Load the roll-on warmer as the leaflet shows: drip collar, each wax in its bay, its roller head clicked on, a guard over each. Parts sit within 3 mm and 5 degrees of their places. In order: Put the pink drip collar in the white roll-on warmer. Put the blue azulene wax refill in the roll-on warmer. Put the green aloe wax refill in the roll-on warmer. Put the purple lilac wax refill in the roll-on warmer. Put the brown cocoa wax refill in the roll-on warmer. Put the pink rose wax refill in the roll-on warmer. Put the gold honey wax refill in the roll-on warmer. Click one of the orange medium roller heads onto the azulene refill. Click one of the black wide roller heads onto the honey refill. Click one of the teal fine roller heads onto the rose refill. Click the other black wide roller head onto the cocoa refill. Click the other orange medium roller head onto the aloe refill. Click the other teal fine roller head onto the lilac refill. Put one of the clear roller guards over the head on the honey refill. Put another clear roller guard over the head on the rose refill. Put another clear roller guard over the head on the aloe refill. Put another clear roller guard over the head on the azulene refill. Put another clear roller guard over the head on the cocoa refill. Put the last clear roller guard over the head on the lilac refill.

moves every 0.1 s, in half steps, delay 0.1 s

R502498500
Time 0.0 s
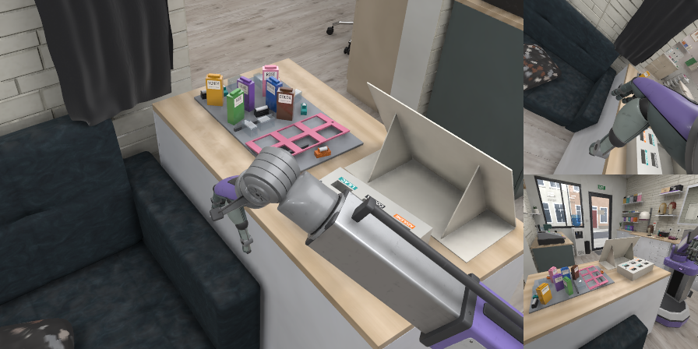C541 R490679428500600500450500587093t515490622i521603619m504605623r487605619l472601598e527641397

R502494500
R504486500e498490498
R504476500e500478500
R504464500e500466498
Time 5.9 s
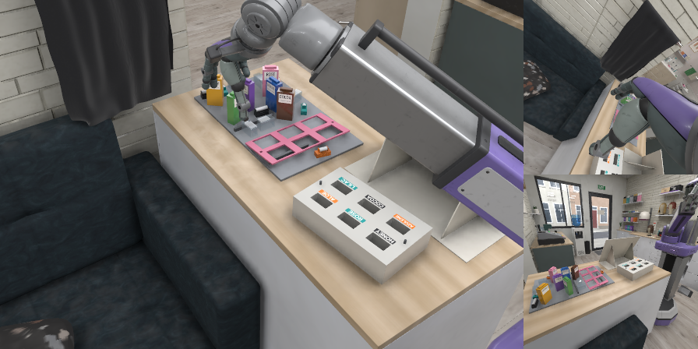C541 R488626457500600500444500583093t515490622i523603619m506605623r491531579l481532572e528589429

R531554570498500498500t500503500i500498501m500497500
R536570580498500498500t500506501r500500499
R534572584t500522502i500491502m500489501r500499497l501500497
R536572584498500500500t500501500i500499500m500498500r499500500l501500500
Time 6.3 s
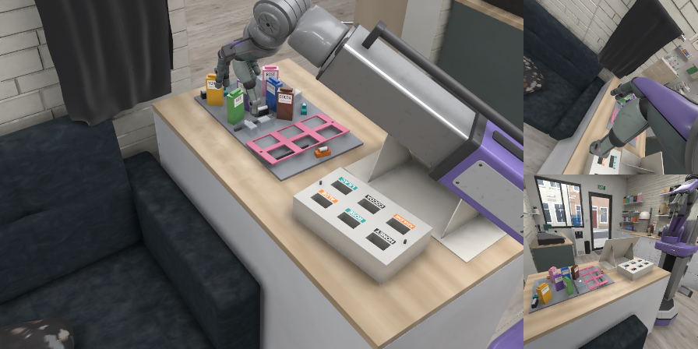C541 R494638471501600498444502583092t515495623i523601620m506602623r491531578l481532571e533600443

R536570582t500505500i500497501m500496500r500500499l501500500
R536572582498500498500t500490498i500503499m500504499r500501501l501500501
R536572584
R536570584t500494499
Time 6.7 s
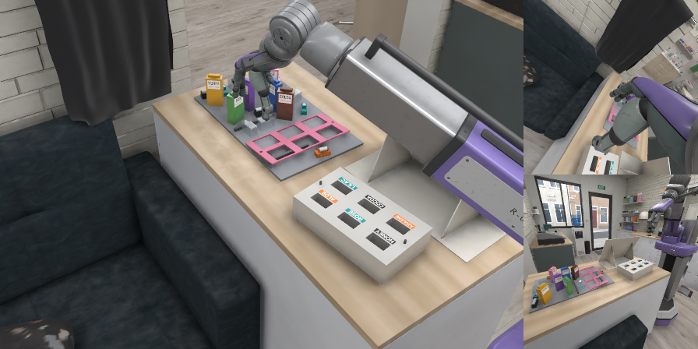C541 R501653488502600496444504583086t515498623i523599620m506599623r491531578l482532570e539612458

R536572584500500500500m500501500l500500501
R536572584498500498500
R536572584
R536570582
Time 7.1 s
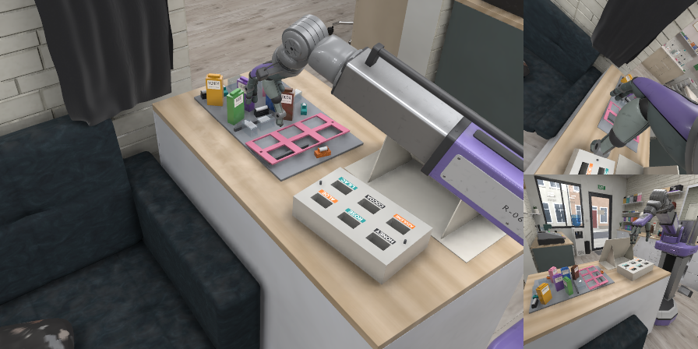C541 R507668505503600495444506583092t515494622i523600620m506601623r491532578l481532571e544625473

R536572582500500500500
R536572582498500498500
R536570582
R536570582
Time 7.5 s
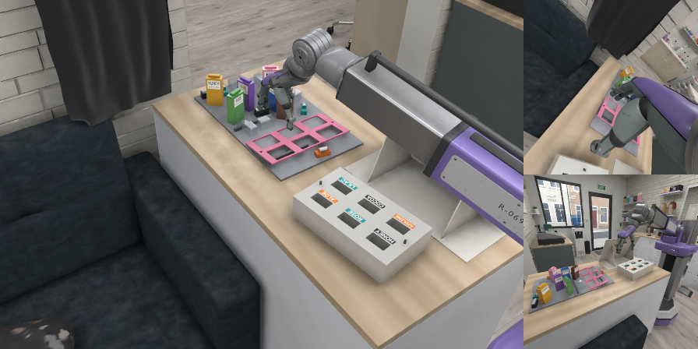C541 R514684522504600494444508582092t515494622i523600620m506601623r491532578l481532571e549638489

R536572584500502500500
R536572582498500498500
R534570582
R536570584
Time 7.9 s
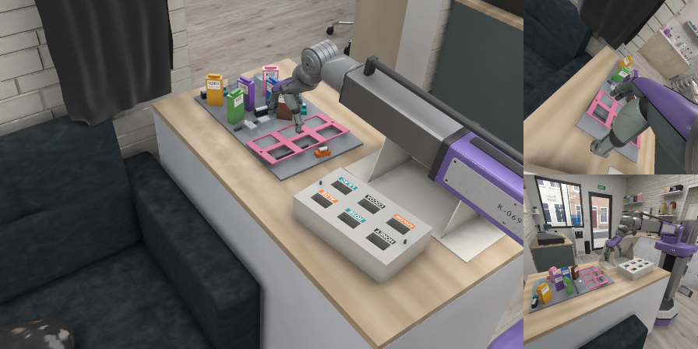C541 R521699539505600492444509582092t515494622i523600620m506601623r491532578l481532571e553650505

R536572582500502500500
R536572580
R534570580498500498500
R534566578
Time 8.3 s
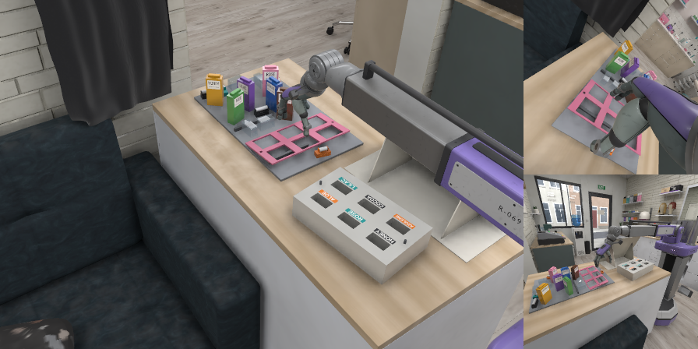C541 R527714556505599491444510583092t515494622i523600620m506601623r491532578l481532571e558663521

R528560562
R519548539
R509534517
hold
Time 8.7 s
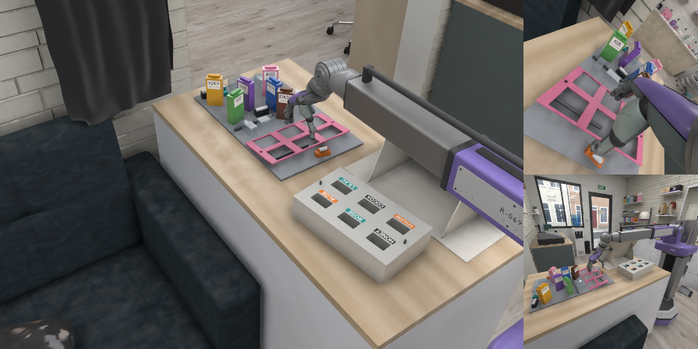C541 R532726568506599490444511582092t515494622i523600620m506601623r491532578l481532571e560672530

hold
hold
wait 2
R502496498
hold
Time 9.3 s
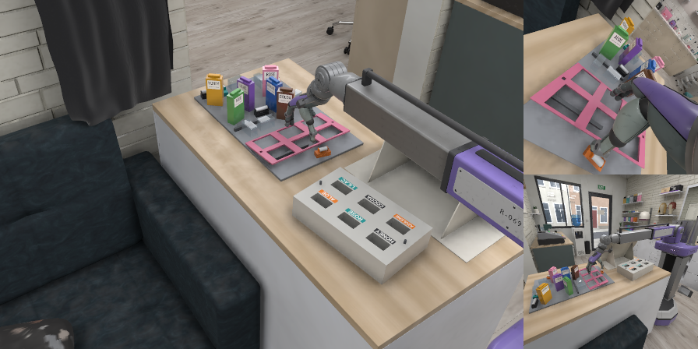C541 R532727568506599491444511582092t515494622i523600620m506601623r491532578l481532571e561673530

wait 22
R504508500
R506520500
R504534500
R502540500
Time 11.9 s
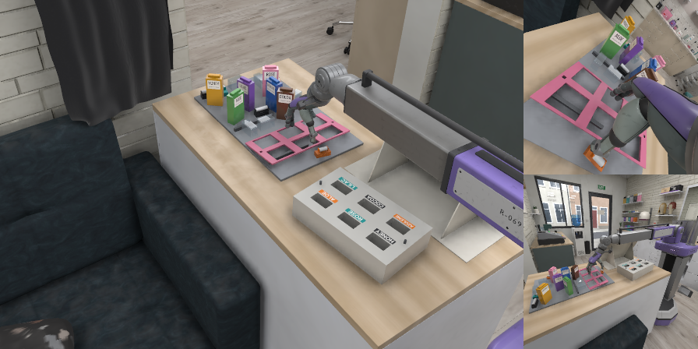C541 R532729568506599491444511582092t515494622i523600620m506601623r491532578l481532571e561675530

R502536500
R502528498
R502514498
hold
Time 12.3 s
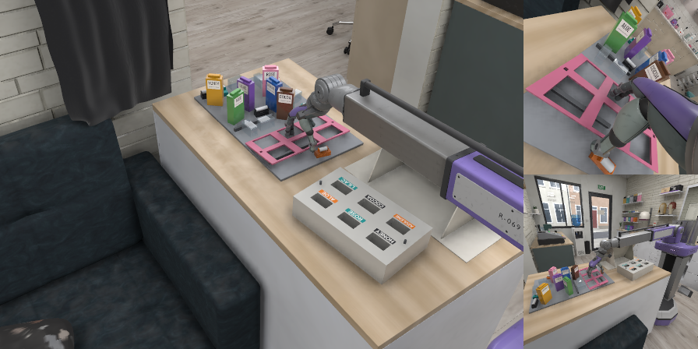C541 R532737568506599491444511582092t515494622i523600620m506601623r491532578l481532571e561682530

hold
Rt500503500i500481503m500496500
Rt500505500i500480503m500494500
Rt500505500
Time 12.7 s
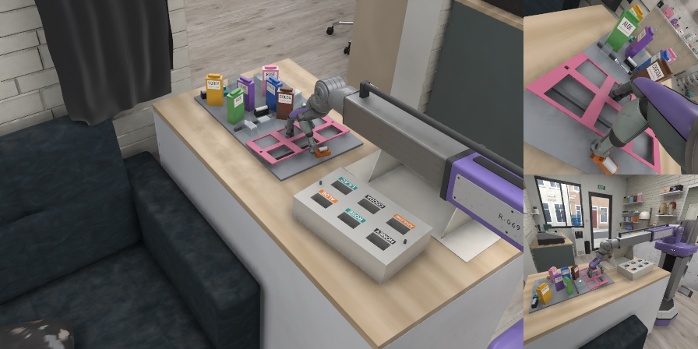C541 R532738568506599491444511582081t515496622i524586622m506598623r491532578l481532571e561682530

Rt500501500i500498500m500494500
Rt500499500m500494500
Rm500495500
Rm500495500
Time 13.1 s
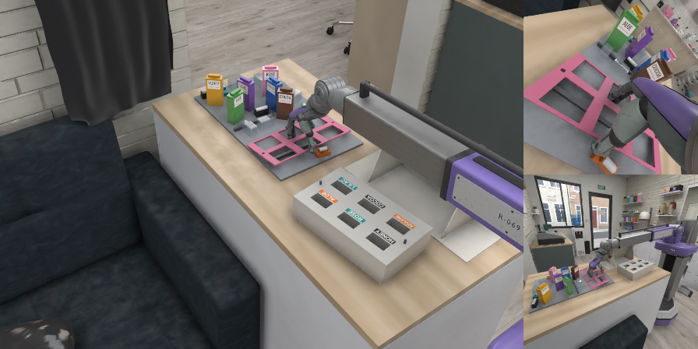C541 R532738568506599491444511582078t515496622i524586622m506591623r491532578l481532571e561682530

Rm500495500
Rm500495500
Rm500495500
Rm500499500
Rt500506501i500493501m500499500r500499499l501500500
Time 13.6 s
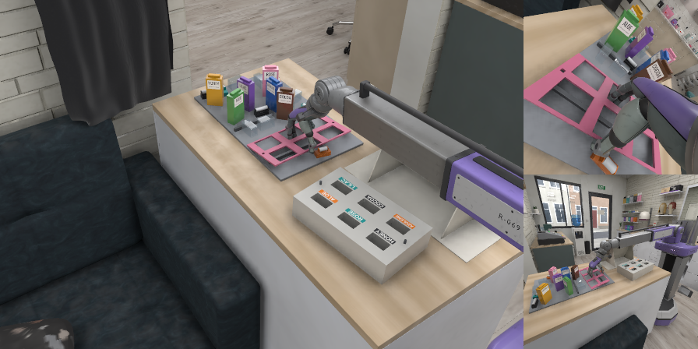C541 R532738568506599491444511582075t515495622i524585622m506586623r491532578l481532571e561682530

Rt500511501i500491500m500497499r500499496l501500497
Rt500514501i499490500m500494499l502499496
Rr500499496
Ri499490500r500499496l502500496
